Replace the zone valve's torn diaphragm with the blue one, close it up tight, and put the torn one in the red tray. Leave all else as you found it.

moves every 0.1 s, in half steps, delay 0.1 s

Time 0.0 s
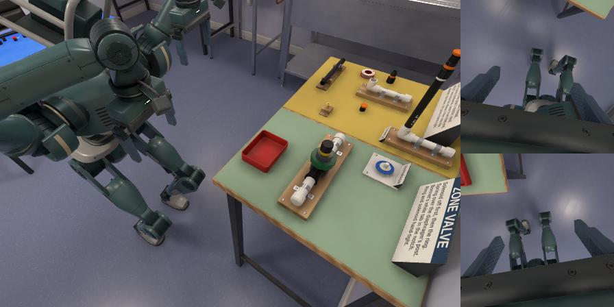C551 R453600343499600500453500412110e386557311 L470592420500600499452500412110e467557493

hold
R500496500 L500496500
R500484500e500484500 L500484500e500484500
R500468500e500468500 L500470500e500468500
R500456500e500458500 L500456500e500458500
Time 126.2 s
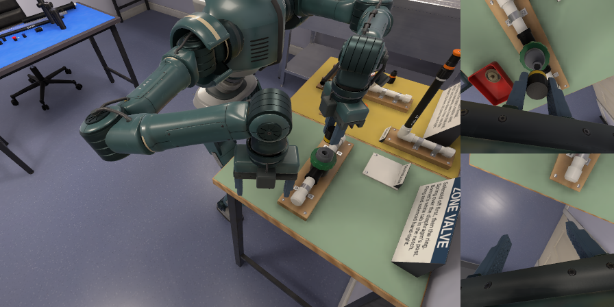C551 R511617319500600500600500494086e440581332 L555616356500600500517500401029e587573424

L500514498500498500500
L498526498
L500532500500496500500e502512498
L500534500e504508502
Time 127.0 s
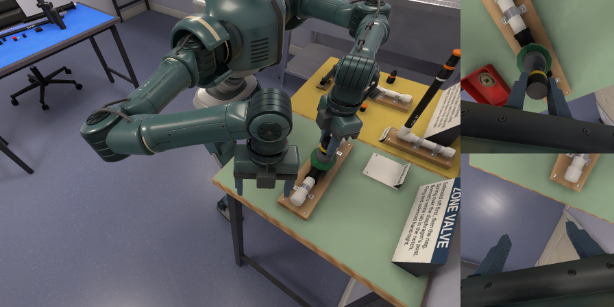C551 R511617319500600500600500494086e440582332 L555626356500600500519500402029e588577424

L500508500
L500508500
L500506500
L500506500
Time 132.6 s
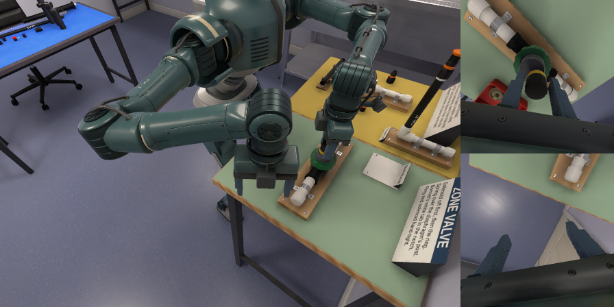C551 R511617319500600500600500494086e440580332 L555629356500600500497500400038e588580423

L500500500500464500500
hold
hold
L500500500500500500462
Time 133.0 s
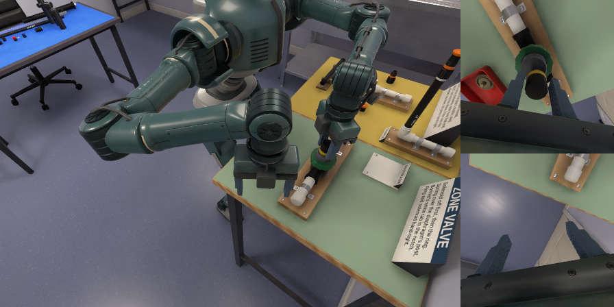C551 R511617319500600500600500494086e440581332 L555629356500600500519500402038e588579424

hold
hold
hold
L500500498500508500500
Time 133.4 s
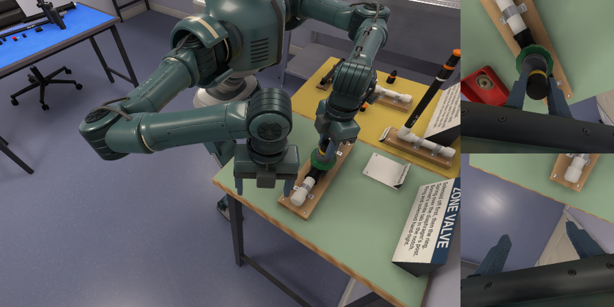C551 R511617319500600500600500494086e440581332 L555629356500600500519500402029e588579424

L500500498500546500500
L500500498500588500500
L500500498500610500500e500498500
L500500498500614500500
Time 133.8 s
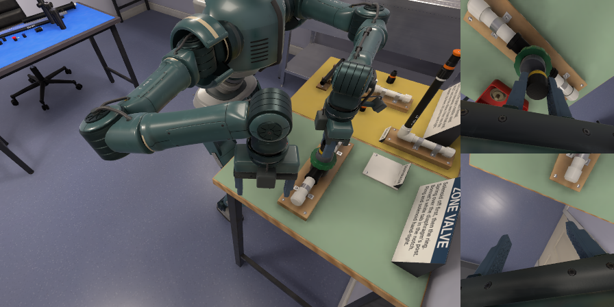C551 R511617319500600500600500494086e440581332 L555629356500600500477500403029e588580424

L500500498500614500500
L500500498500614502500
L500500498502614502500e500498502
L500500498502614500500
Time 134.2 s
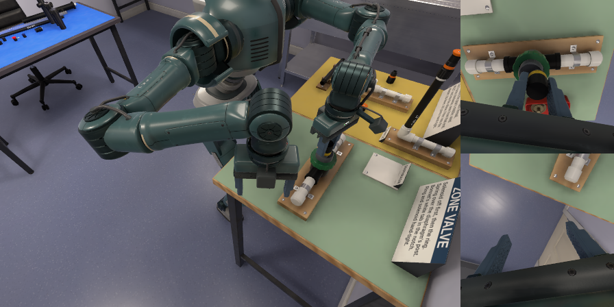C551 R511617319500600500600500494086e440580332 L555629356500600500412500453029e588580424

L500500498502612500500
L500500498502614500500
L500500498502614500500e498498500
L500500498502614500500
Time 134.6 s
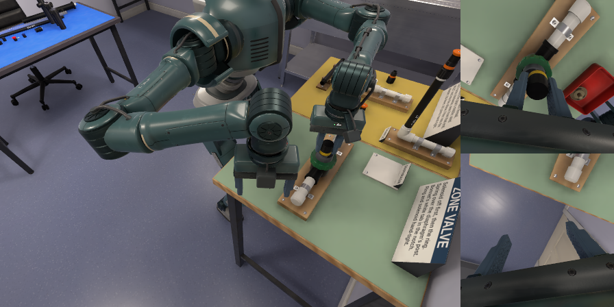C551 R511617319500600500600500494086e440580332 L555629356500600499406500534029e588580424

L500500498502614500500
L500500498502614500500
L500500498502612500500e496498498
L498500498502614500500
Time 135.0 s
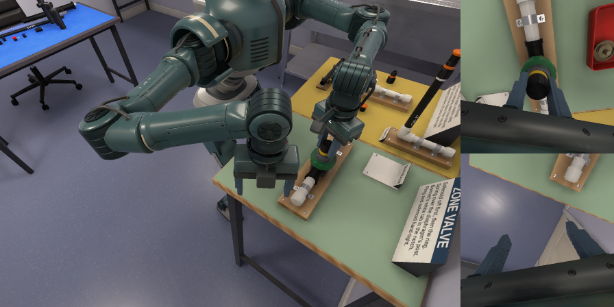C551 R511617319500600500600500494086e440580332 L555629356500600499462501592029e588581424

L500500498502614500500
L500500498502614500500e496498498
L500500498502614500500
L500500498502610500500
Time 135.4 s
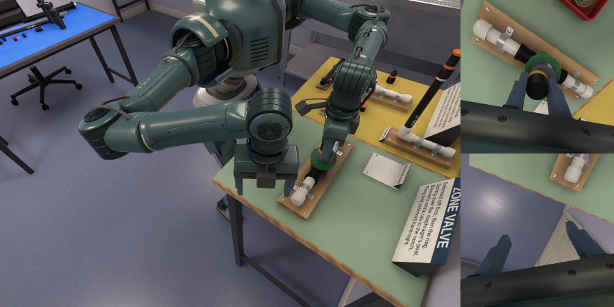C551 R511617319500600500600500494086e440580332 L555629356500600499543501590029e588580424

L500500498502590500500
L500500498502568500510
L500500498502538500509e494492496
hold
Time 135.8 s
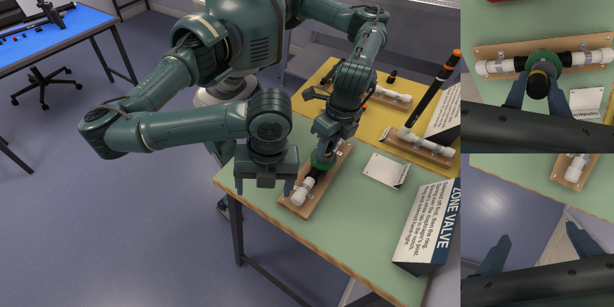C551 R511617319500600500600500494086e440580332 L555629356499600500586501551036e588581424

hold
hold
L500500502
hold
hold
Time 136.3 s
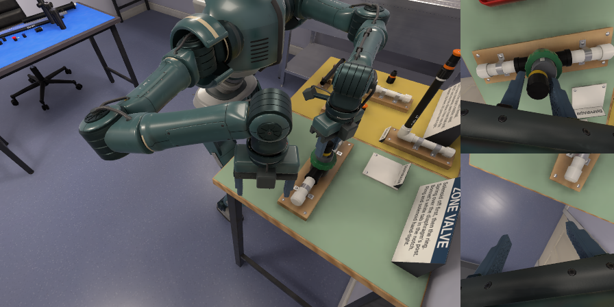C551 R511617319500600500600500494086e440581332 L555629356500600500587500549038e588580424

hold
L500500500500454498500
L500500500500408498500
L500500500498390500500
L500500500498390500500e502496500
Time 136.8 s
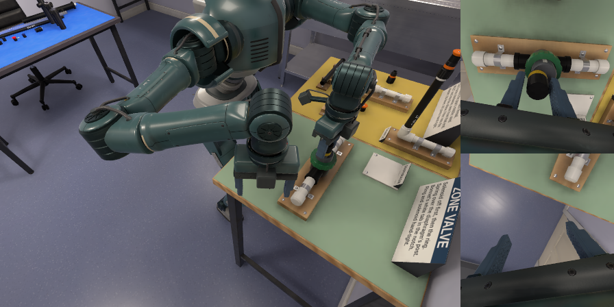C551 R511617319500600500600500494086e440581332 L555629356500600500566500575038e588580424

L500500500500388500500
L500500500500388500500
L500500500500388500500
L500500500500388500500e500498500
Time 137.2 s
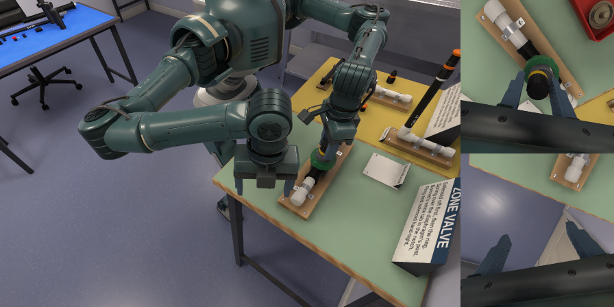C551 R511617319500600500600500494086e440580332 L555629356500600500489500599038e588580424

L500500500500388498500
L500500500500388498500
L498500500500388500500e498496498
L500500500500388500500
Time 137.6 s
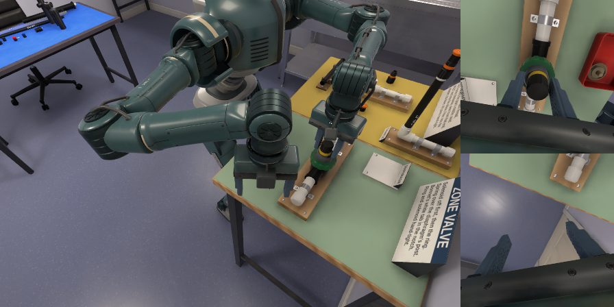C551 R511617319500600500600500494086e440580332 L555629356500600500419500559038e588580424

L500500500500388500500
L500500500500388500500e498498498
L500500500498390498500
L500500500498388498500
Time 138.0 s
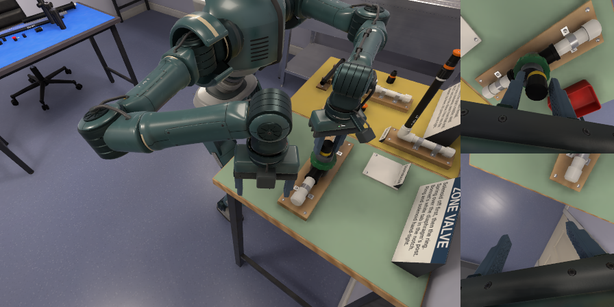C551 R511617319500600500600500494086e440580332 L555629356500600500402500479038e588580424

L500500500500388500500e498498498
L500500500500388500500
L500500500500388500500
L500500500498392500500e502500500
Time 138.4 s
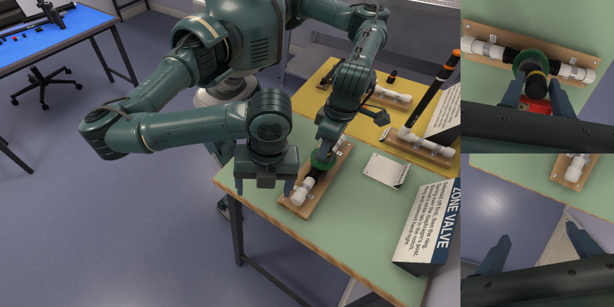C551 R511617319500600500600500494086e440581332 L555629356500600500450500414038e588579424

L502500500500410500500
L500500500500434500500
L500500500500464500500
hold
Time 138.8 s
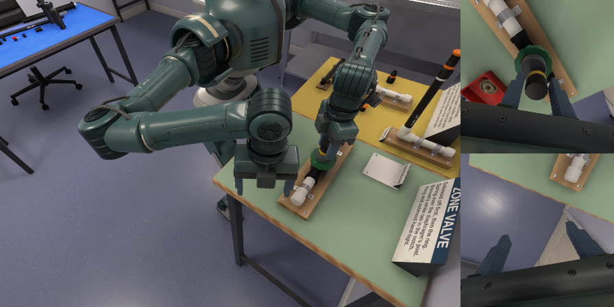C551 R511617319500600500600500494086e440580332 L555629356500600500514500401038e588580424

hold
L500500500500500500462
hold
hold
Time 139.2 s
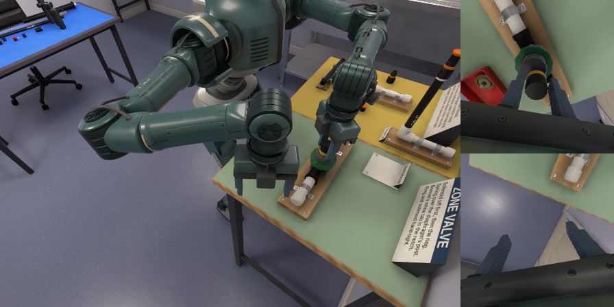C551 R511617319500600500600500494086e440580332 L555629356500600500519500402032e588580424

hold
L500500498500508500500
L500500498500540500500
L500500498500576500500e500492502
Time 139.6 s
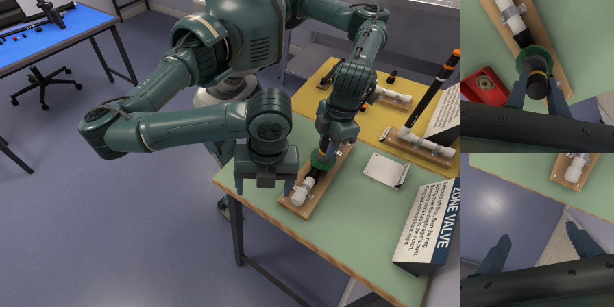C551 R511617319500600500600500494086e440580332 L555629356500600500517500402029e588580424

L500500498500594500500
L500500498500598500500
L500500498500598500500
L500500498500598500500
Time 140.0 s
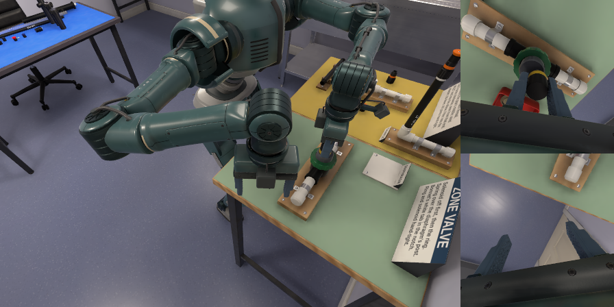C551 R511617319500600500600500494086e440581332 L555629356500600500457500410029e588579424

L500500498500598502500e502498502
L500500498502598502500
L500500498502598500500
L500500498502598500500
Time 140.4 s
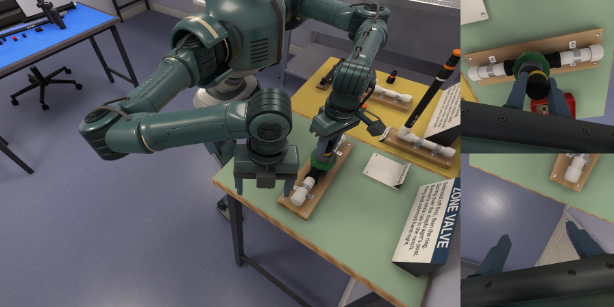C551 R511617319500600500600500494086e440581332 L555629356500600500408500461029e588580424

L500500498502598500500e498496500
L500500498502598500500
L500500498502598500500
L500500498502598500500
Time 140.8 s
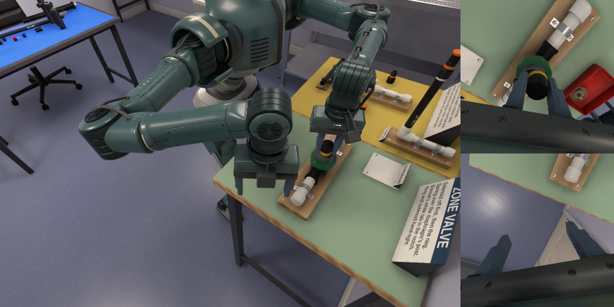C551 R511617319500600500600500494086e440580332 L555629356500600499405500532029e588580424

L500500498502598500500
L500500498502598500500e498498500
L500500498502598500500
L500500498502598500500
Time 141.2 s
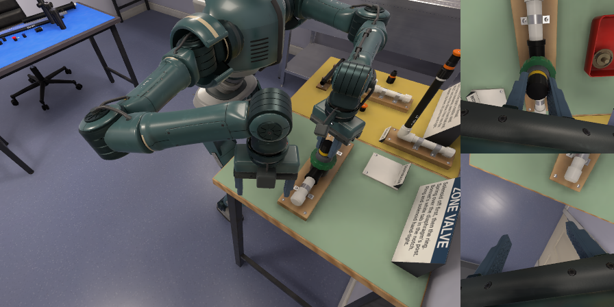C551 R511617319500600500600500494086e440580332 L555629356500600499450501587029e588580424

L500500498502598500500e496498498
L500500498502598500500
L500500498502590500500
L500500498502578500500
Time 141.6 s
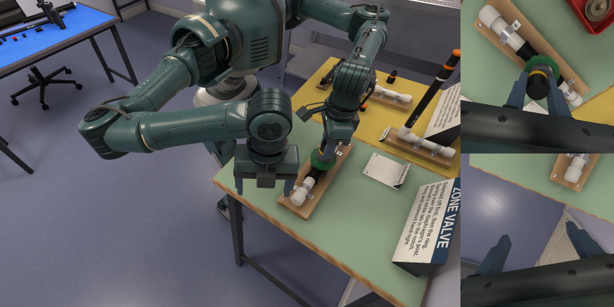C551 R511617319500600500600500494086e440580332 L555629356500600499520501598029e588580424

L500500498502566500500
L500500498502558500500e494494496
L500500498502548500500
L500500498502538500500
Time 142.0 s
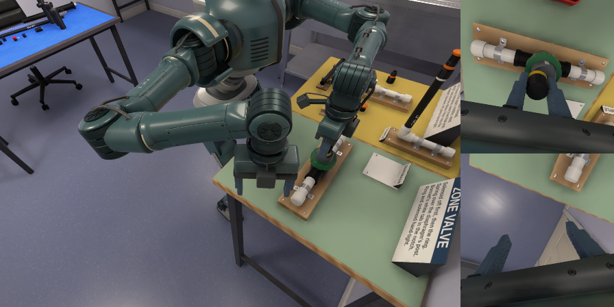C551 R511617319500600500600500494086e440581332 L555629356500600500564501577029e588580424

L498500500500524500500
L498500500
hold
hold
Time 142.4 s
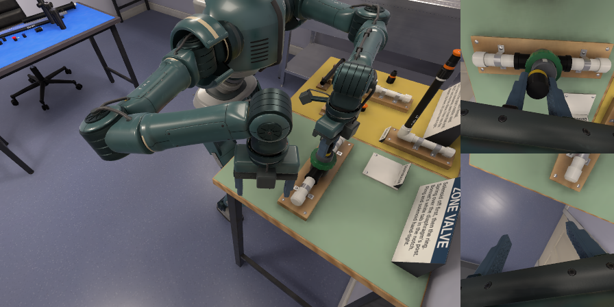C551 R511617319500600500600500494086e440581332 L555629356500600499575501566029e588580424

L498500500502506500531
hold
hold
hold
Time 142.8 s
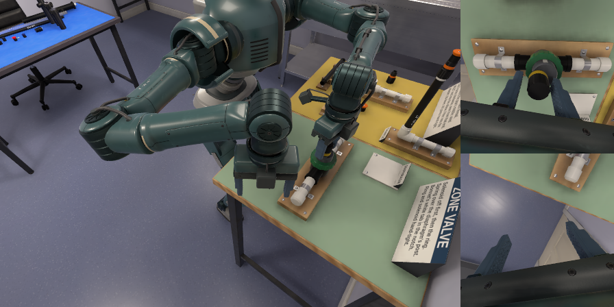C551 R511617319500600500600500494086e440581332 L555629356500600500577500564048e588580424

hold
hold
L500494500
L500482500
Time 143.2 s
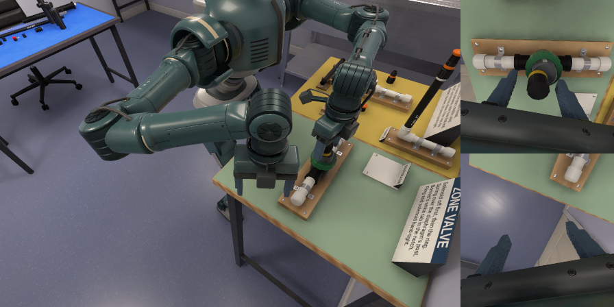C551 R511617319500600500600500494086e440581332 L555629356500600500577500564060e588580424

L502468502
L502454508
L507452528
L511456557
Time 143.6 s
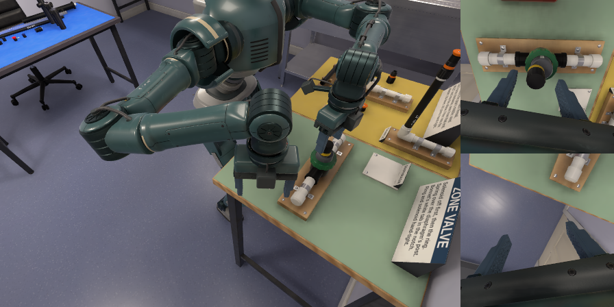C551 R511617319500600500600500494086e440581332 L555621357500600500577500564060e588577424

L518464581e565482553
L521472595e571486564
L523480603e569490569
L523486607e564474579
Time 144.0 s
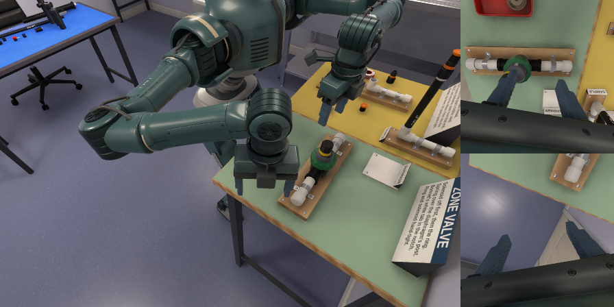C551 R511617319500600500600500494086e440580332 L559614375500600500577500564060e600573434

L521490603e554474577
L517492595
L514496575
L510500551
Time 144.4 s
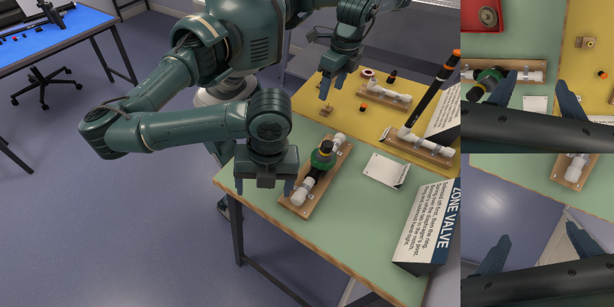C551 R511617319500600500600500494086e440580332 L563612396500600500577500564060e612570450

L505500526
L502500510
L500500502500500500500
hold
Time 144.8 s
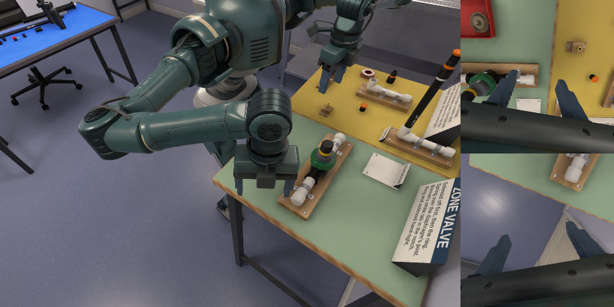C551 R511617319500600500600500494086e440580332 L564612401500600500577500564060e615570456

hold
hold
hold
hold
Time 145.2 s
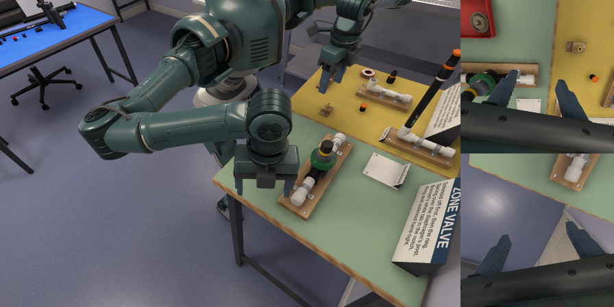C551 R511617319500600500600500494086e440580332 L564612401500600500577500564060e616570456

hold
hold
hold
hold
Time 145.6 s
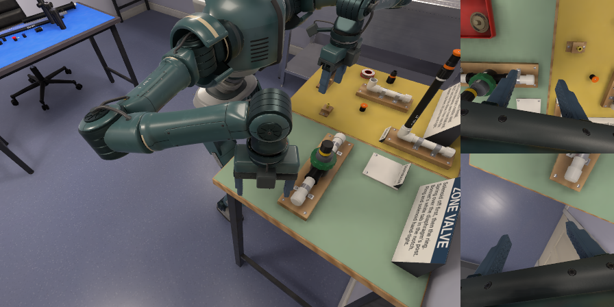C551 R511617319500600500600500494086e440580332 L564612401500600500577500564060e616570456

done
